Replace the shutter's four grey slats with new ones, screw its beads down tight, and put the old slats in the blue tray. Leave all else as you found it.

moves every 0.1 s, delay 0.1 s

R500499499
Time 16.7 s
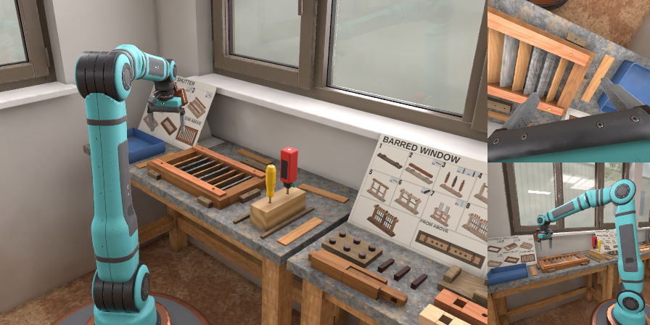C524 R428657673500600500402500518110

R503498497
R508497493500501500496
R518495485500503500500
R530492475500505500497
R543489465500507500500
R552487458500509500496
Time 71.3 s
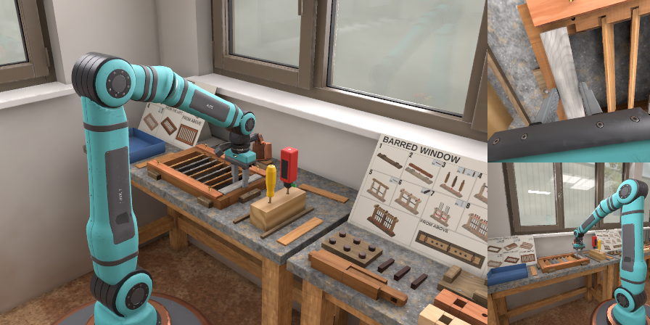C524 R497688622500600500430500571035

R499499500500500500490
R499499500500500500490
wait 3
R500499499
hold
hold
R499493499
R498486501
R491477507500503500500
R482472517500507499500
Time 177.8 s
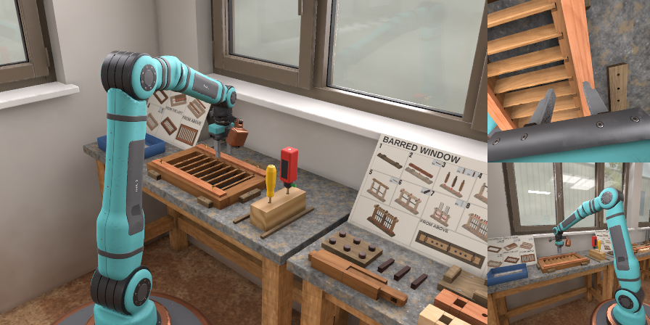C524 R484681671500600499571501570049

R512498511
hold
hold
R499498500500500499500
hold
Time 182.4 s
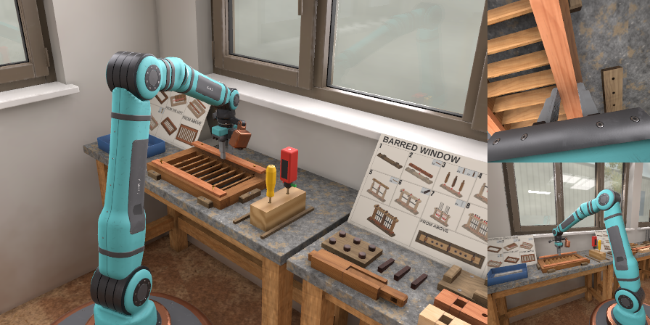C524 R484684672500600500571500570031

R499505499
R499506499
R499507499
R500507499
R500506500
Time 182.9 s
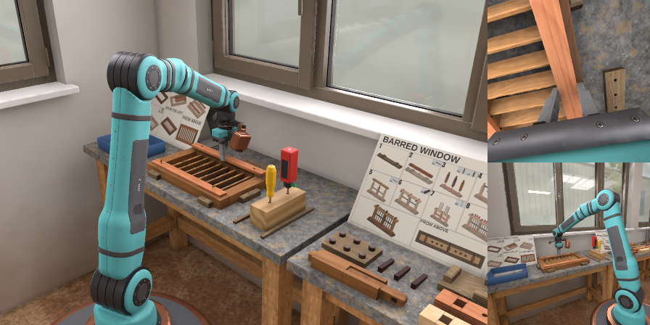C524 R484686672500600500571500570031

hold
R499501500500500500515
hold
R499499499
hold
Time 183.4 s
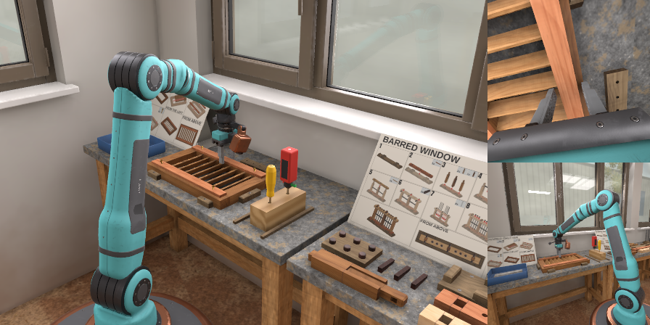C524 R484688672500600499571501570046

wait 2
R499492499
R500485498500499500503
R506477491501494503500
R513474482501488506504
R522476470500479511500
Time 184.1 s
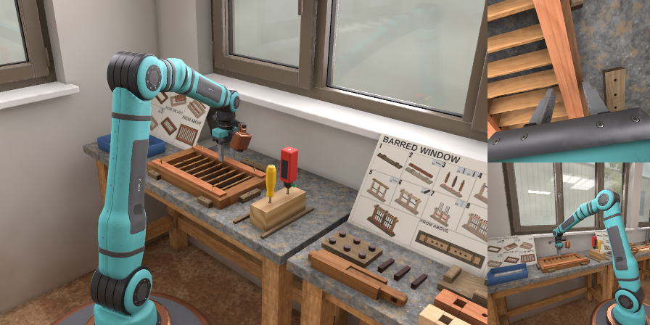C524 R484685671499600500570501572049

R528480460500473514505
R533483454500468516500
R535484451500466517505
R536484449500465517500
R536484448500465518505
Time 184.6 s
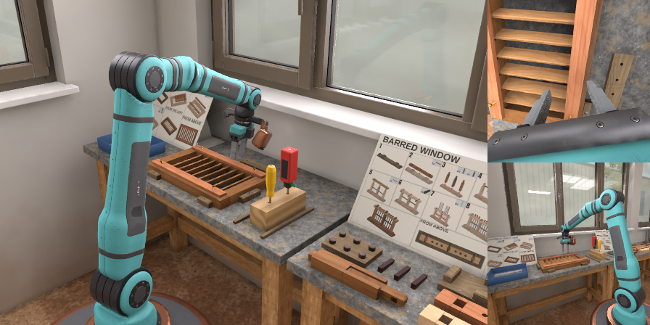C524 R496677656481598496539511591063

R537484448500465518500
R537484448500465518505
R537484448500465518500
R538483447500465517504
R540483445500466517500
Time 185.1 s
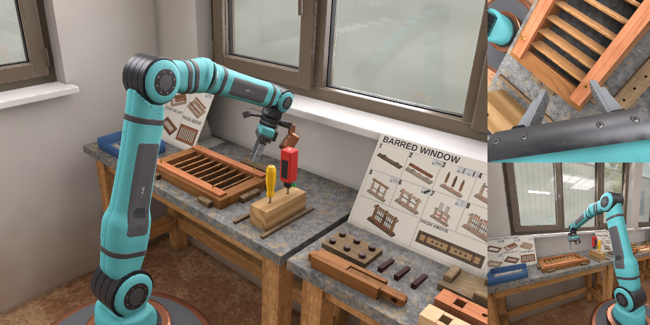C524 R512670634461590481483513598077

R543482442499466517500
R546482438499468516500
R548481437499471514500
R547482439499476512500
R543483445499482509503
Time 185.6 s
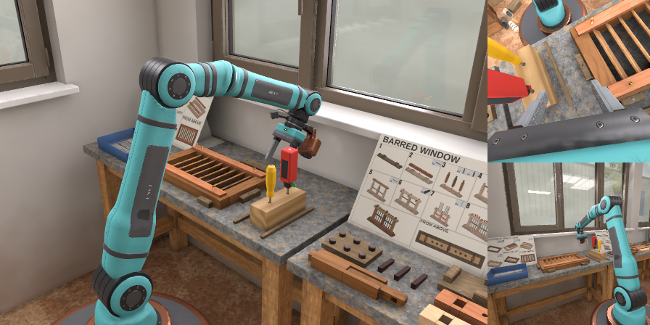C524 R529664613454581463444506582077

R533487457499487506500
R523490470499492503500
R512494483499495501500
hold
R502498497
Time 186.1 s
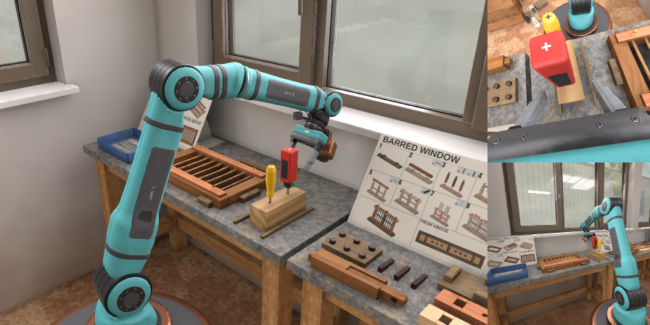C524 R542660597454577455430500571080

hold
hold
hold
R497502497
R494507494
R489515489
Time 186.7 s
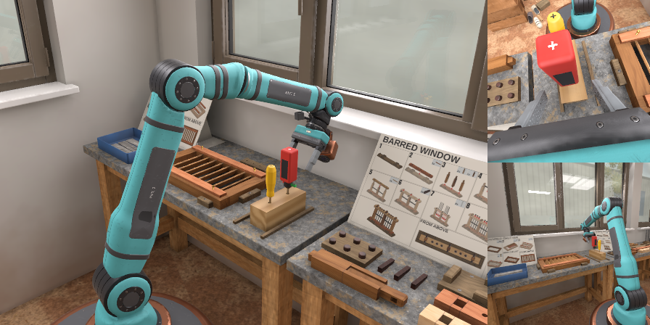C524 R543660596455577454429501570080

R484522485500501500500
R482526483
R481527483
R482521490501501500500
R483513498
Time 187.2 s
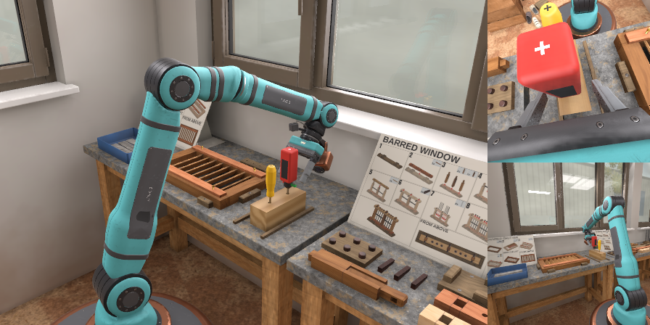C524 R537669590454576454429500571080

R486505504
R489501507
R493499505
R495499503500500500500
hold
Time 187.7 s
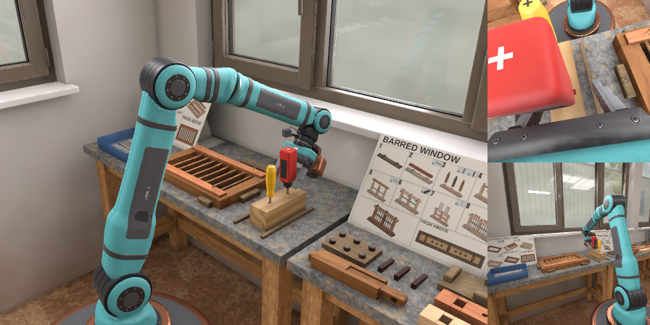C524 R532672591454577455430500571080

hold
hold
R502493498
R505486495501500499500
R509472492504500496500
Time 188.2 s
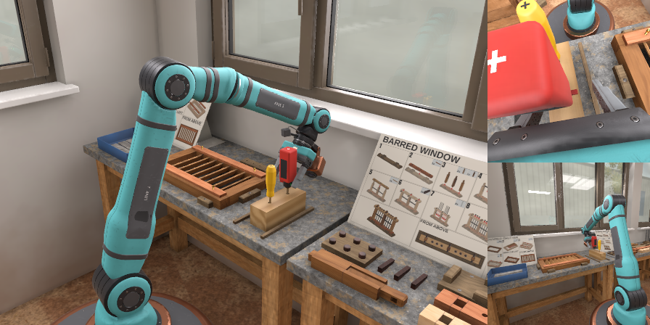C524 R532671592454577455430500571080

R510461491507500492500
R508458493514500485500
R505463496520500479497
R502476498524500475500
R500490498526500473491
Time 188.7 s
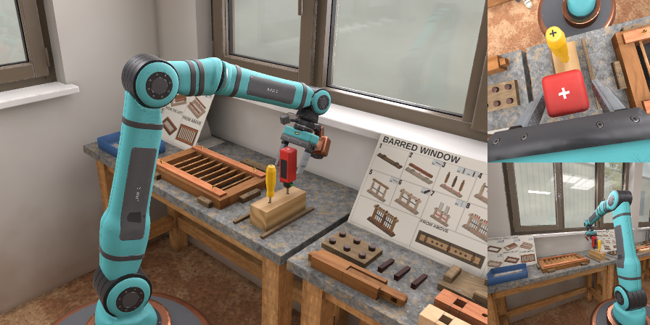C524 R536658589468589469430500571077

R499503500524500475500
R500509500520500479492
R500513501515500484500
R501513501510500489500
R500509500
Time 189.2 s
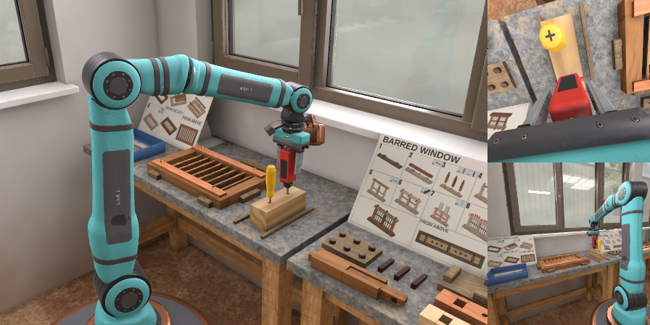C524 R536660589496600496430500571062

R500505500503500497460
R499501500501500499460
R498499499501500499460
R499499499500500500490
R499499499500500500490
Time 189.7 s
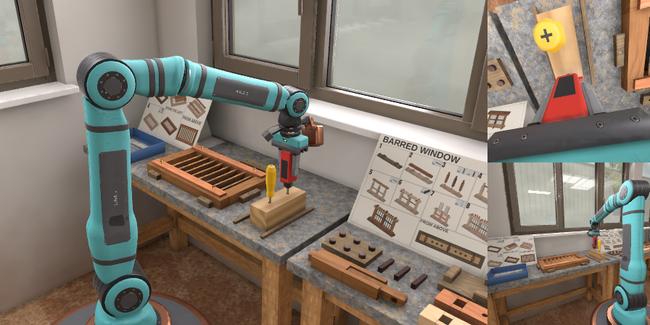C524 R536662590500600500430500571042

R499499500500500500490
hold
hold
R499499499
hold
hold
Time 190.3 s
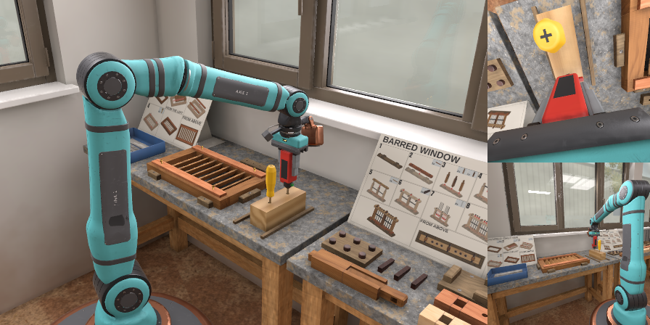C524 R536662590500600500430500571042

hold
hold
R499500499
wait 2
R499494500
R499485500
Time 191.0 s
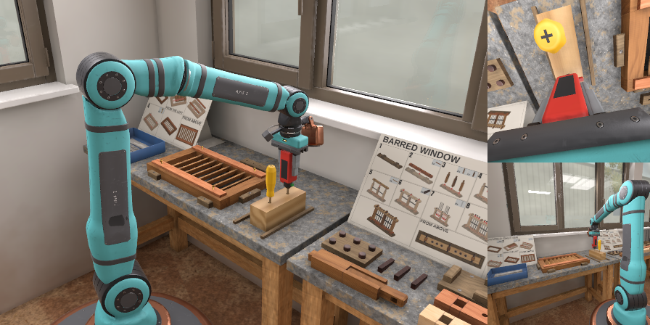C524 R536662589500600500430500571042

R499468500
R498453499
R499445499
R498447501
R493459514
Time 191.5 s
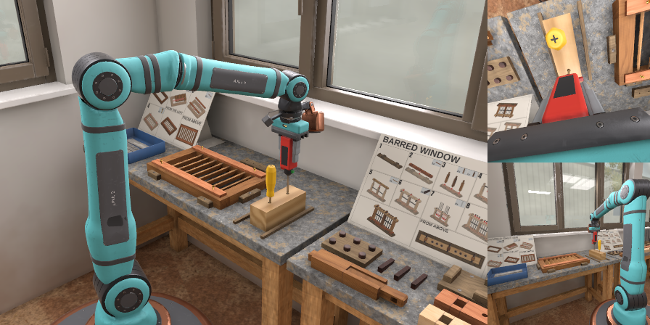C524 R536648590500600500430500571042

R485472530
R476486549
R470496563
R466501571
R464503575
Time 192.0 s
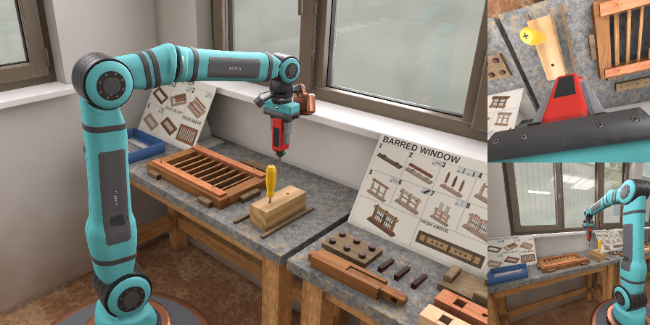C524 R529640605500600499430501571042

R463503576
R464503575
R466504571
R470504563
R477508546
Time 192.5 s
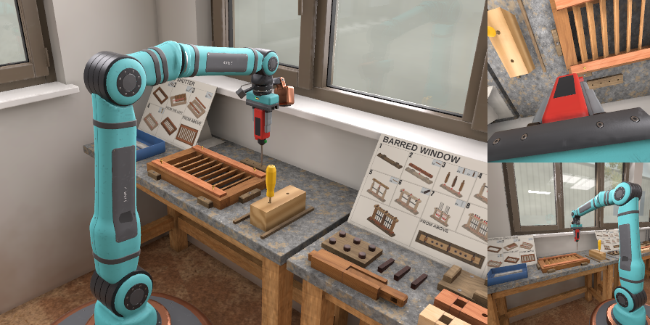C524 R515642635500600499430501571042

R485510528
R493509513
hold
hold
hold
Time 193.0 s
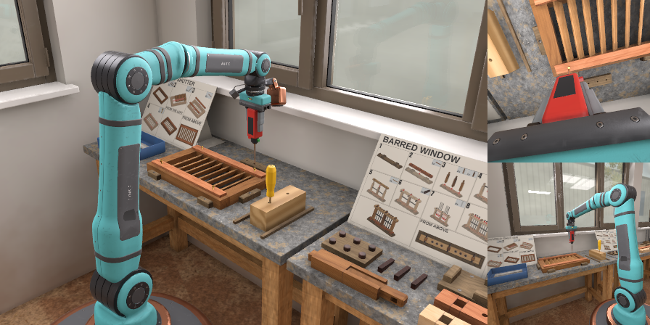C524 R511645645500600500430500571042

hold
R498505499
R498512499
R498514499
R498512499
R498507499
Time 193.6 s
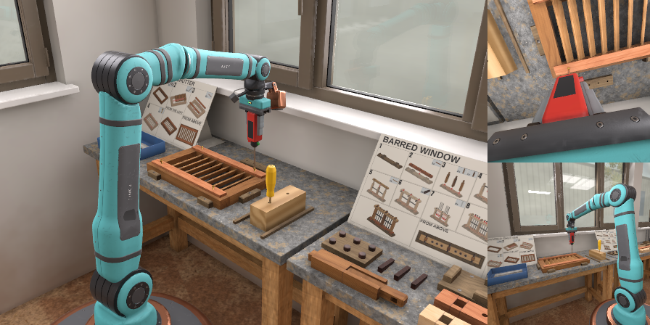C524 R510649645500600500430500571042

hold
R499507500
R499508500
R499508499
R499508499
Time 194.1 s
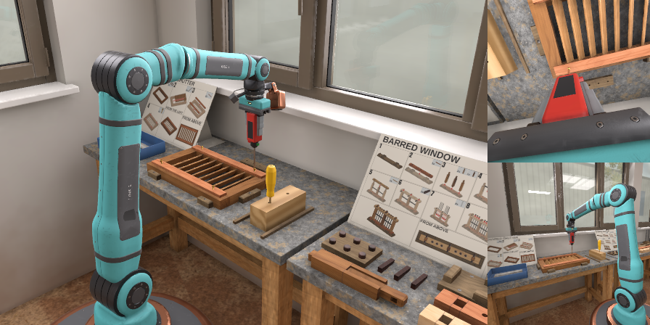C524 R510649645500600500430501571042

R499509499
hold
R499509499
hold
R499509499
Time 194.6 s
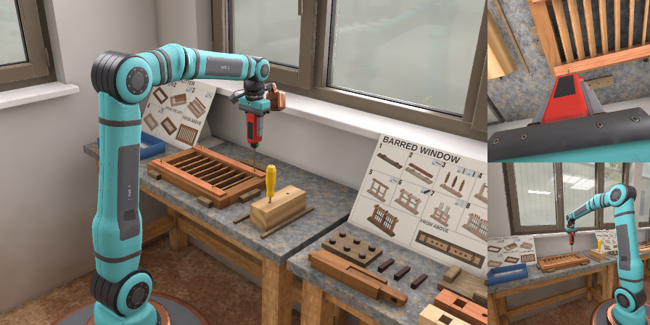C524 R510650645500600500430501571042

hold
R499509499
hold
hold
R499508500
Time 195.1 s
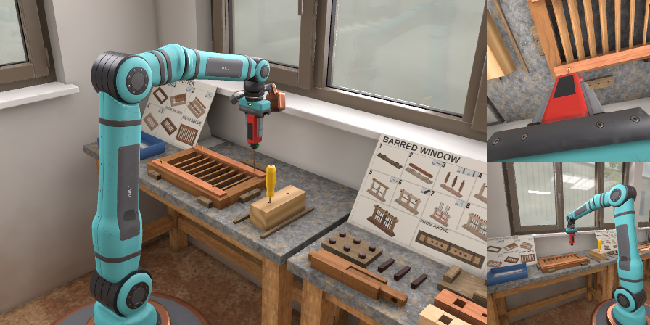C524 R510650645501600500430500571042

hold
hold
R499507499
hold
hold
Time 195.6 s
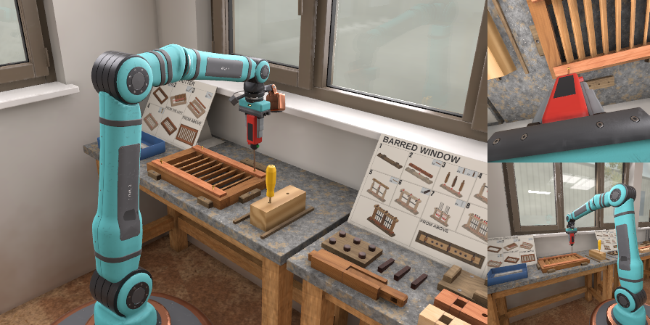C524 R510651645500600500430501571042

hold
hold
hold
hold
hold
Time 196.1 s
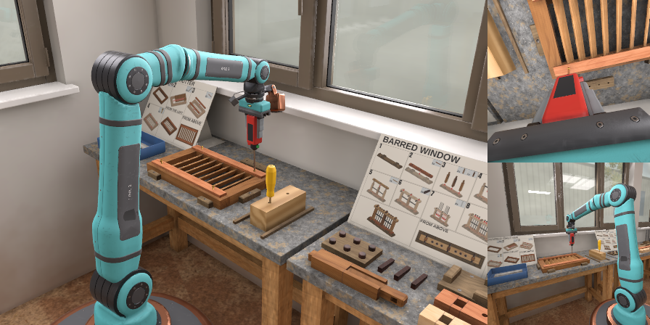C524 R510651645500600500429501570042

hold
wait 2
R499501499500499500500
R499498499500496500500
R499493499
R498488500500497500500
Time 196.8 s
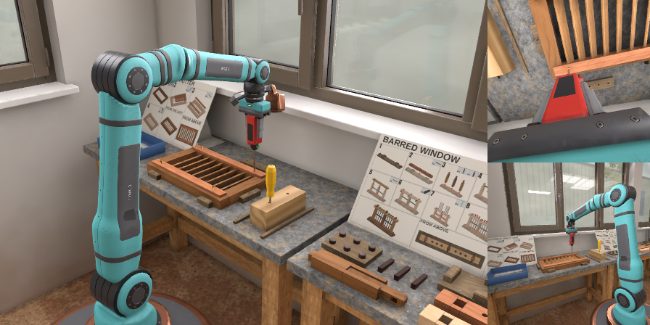C524 R510651645500600500428501569042

R495486504
R489488509
R478492520
R468494531
R457493542500501500500
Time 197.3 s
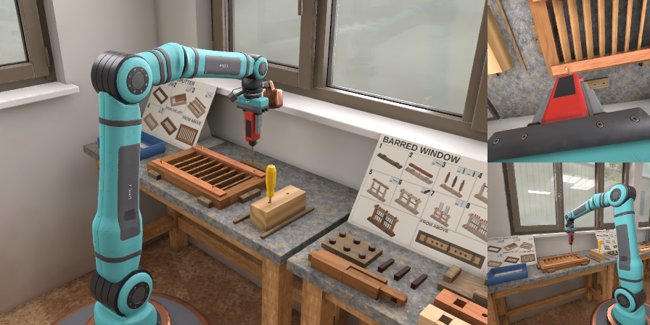C524 R508648648500600500426501567042

R450491550
R446491554501502501500
R444491556501502501500
R443491556
R442491556500502501500
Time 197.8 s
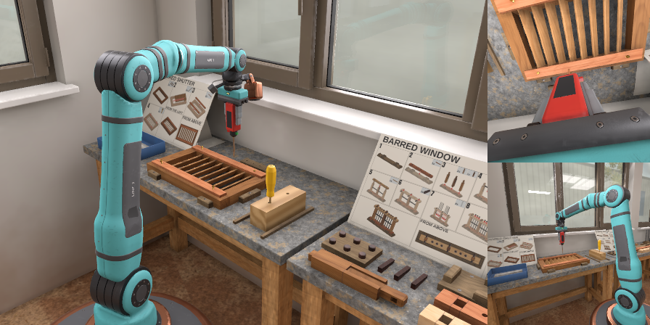C524 R489646667500600500427501569042

R443491556500502501500
R444491556500502500500
R448492552500502500500
R454494546
R467501532
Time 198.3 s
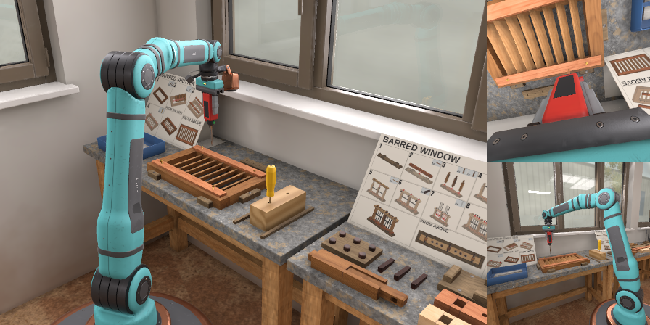C524 R466643689500600499429501571042

R480506519501501501500
R490506508
hold
hold
R500499500
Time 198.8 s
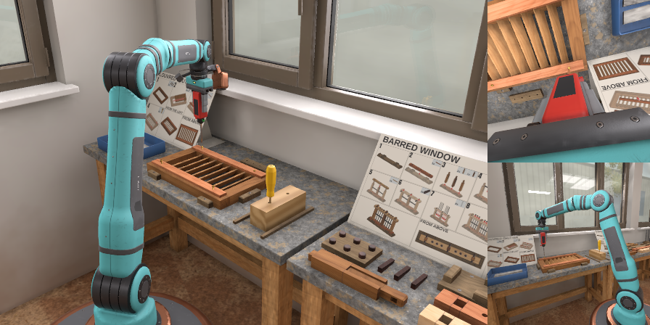C524 R457645698500600500430500571042

hold
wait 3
R500497499
hold
hold
R501505499
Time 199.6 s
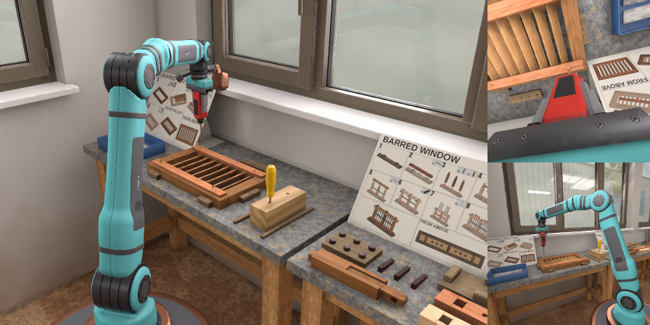C524 R458645698500600500430500571042

R501513499
R501516499
R500513499
R500507499
R500506499
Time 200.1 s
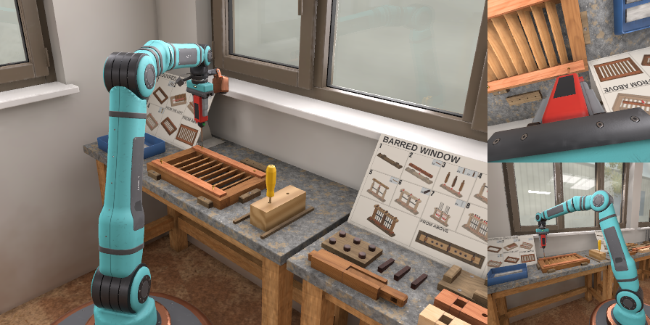C524 R458649698500600500430500571042

R500507499
hold
R500508499
hold
R500508499
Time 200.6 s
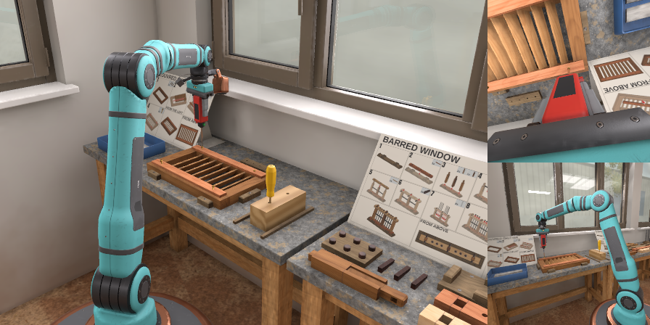C524 R458649698499600500430499571042

R500508499
R500508499
R500508499
R500508499
R500508499
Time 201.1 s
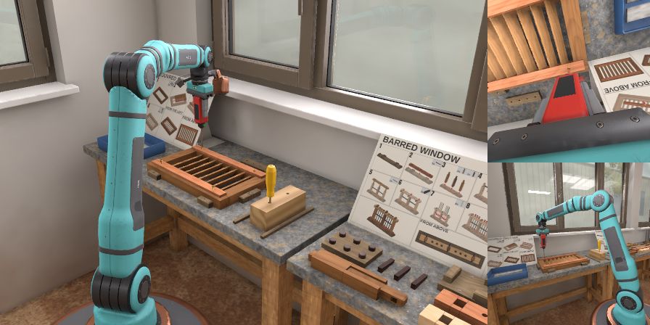C524 R458650698499600500430499571042

R500508499
R500508499
R500508499
hold
hold
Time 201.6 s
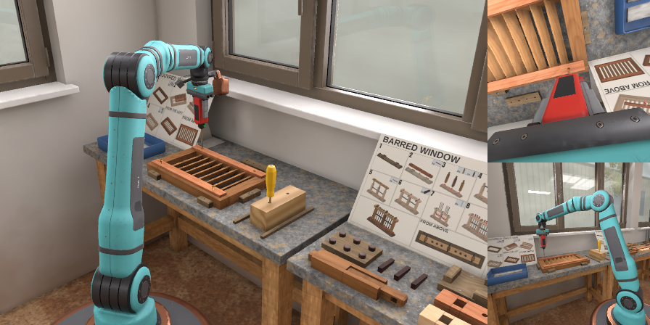C524 R458651698499600500430499571042

R500507499
hold
hold
hold
hold
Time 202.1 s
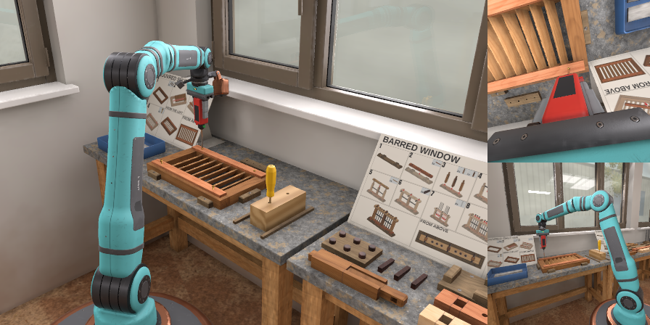C524 R458651698499600500430499571042

hold
hold
hold
hold
hold
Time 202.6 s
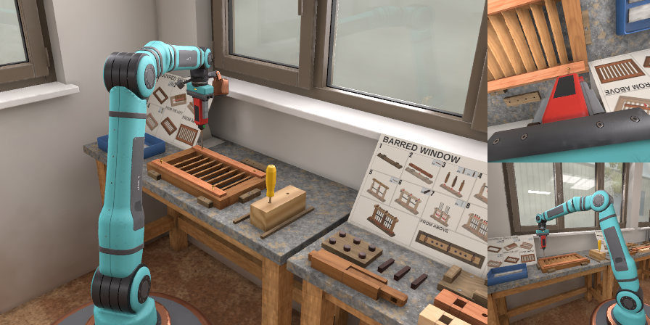C524 R458651698499600500429499570042

hold
hold
R500501499499499500500
R500497499499496499500
R500492499499495499500
R499487498
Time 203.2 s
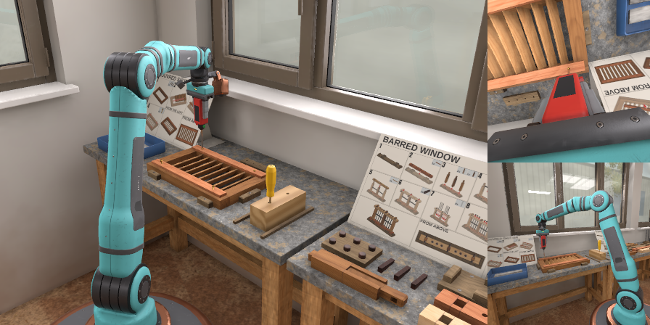C524 R458651698499600500427500568042

R495486494
R489488489500500500500
R478491478500501500500
R467490467501502500500
R455489456501502500500
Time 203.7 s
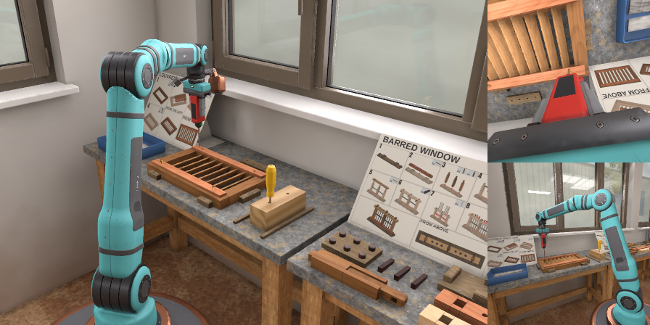C524 R452648693500600499426501568042

R448488449500503500500
R443488445
R443488444499503501500
R446489447
R452491453500502501500
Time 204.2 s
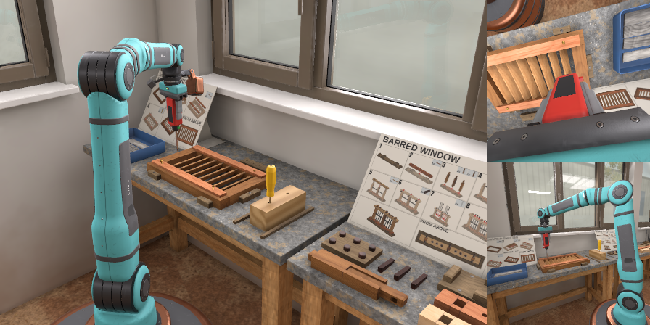C524 R433644674500600500429500570042

R465498466
R479504478500501500500
R490506490
hold
hold
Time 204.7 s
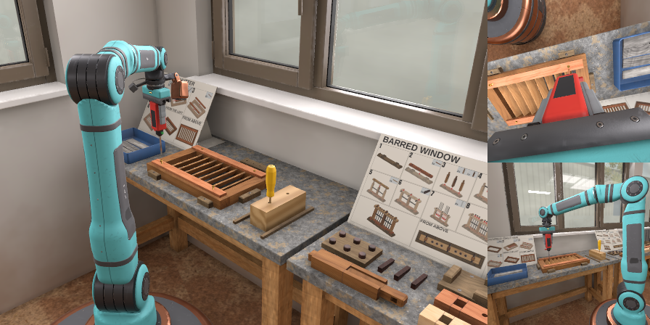C524 R422645663500600500430500571042

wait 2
R499502497
R498506496
R498509496
R499509498
R500506499
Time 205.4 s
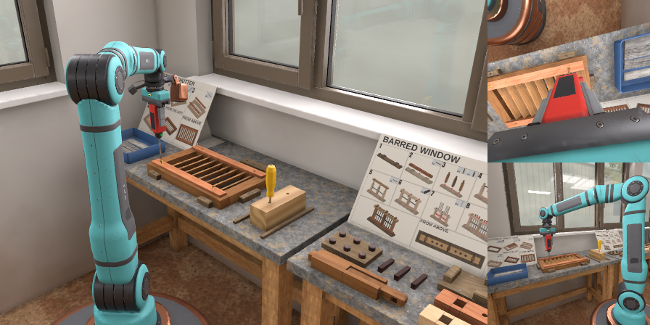C524 R421647662500600500430500571042

R500503500
R501501501
R502501502
hold
hold
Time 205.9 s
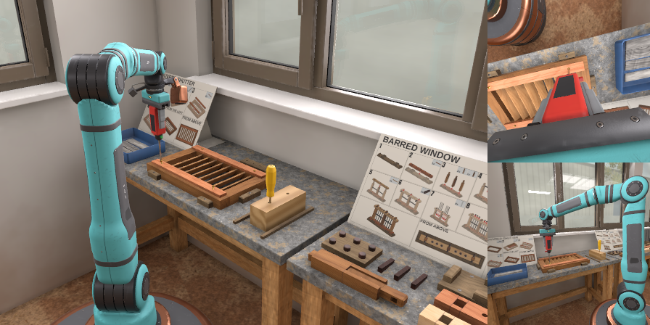C524 R421648662500600499430500571042

hold
hold
hold
hold
hold
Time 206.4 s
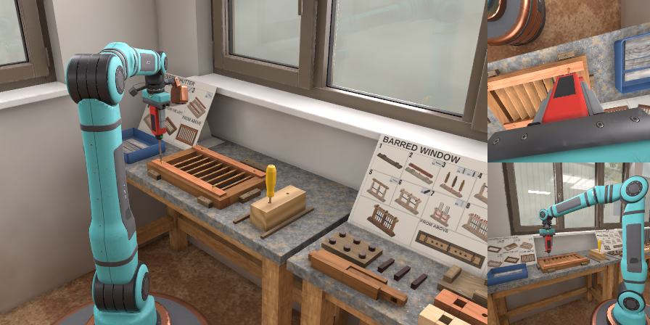C524 R421648663499600500430500571042

hold
hold
R502501498
R503502497
R503502498
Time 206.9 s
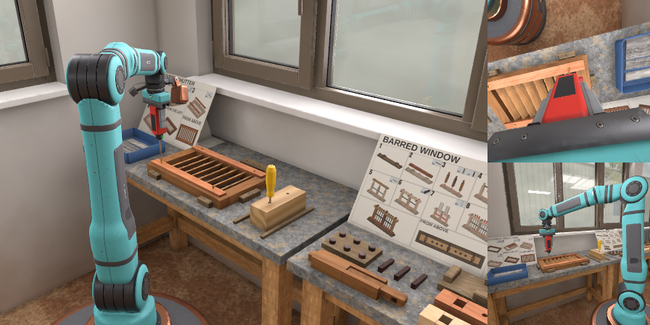C524 R422648663500600499430501571042

R502501501
R500501503
R498499504
R497499502
R495498500
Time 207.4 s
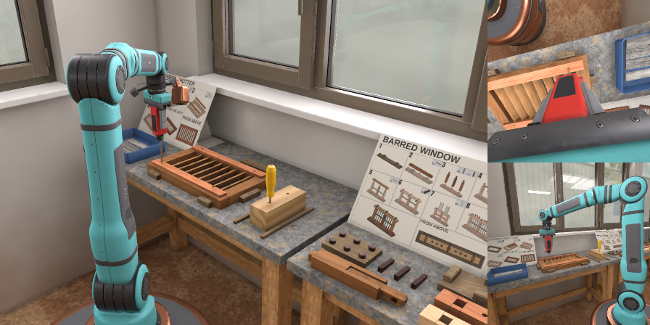C524 R422649663500600498430501571042

R495498498
R496498495
R499498494
R501498494
R503499495
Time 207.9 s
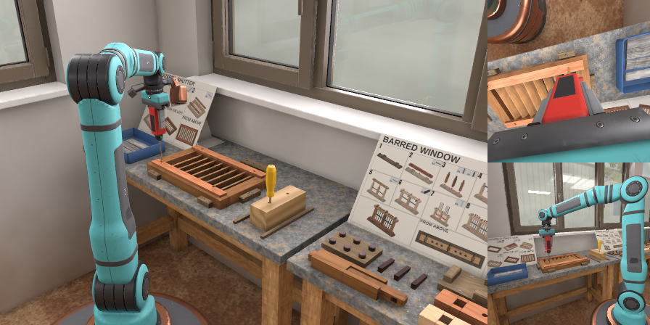C524 R421649663502600500430501571042

R504499497
R502499500
R500499501
R499499501
hold
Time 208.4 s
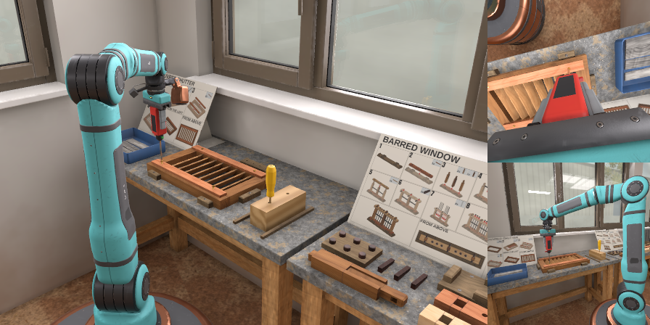C524 R422649662500600500430500571042

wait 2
R500502499
R500504499
R500505499
R500506499
hold
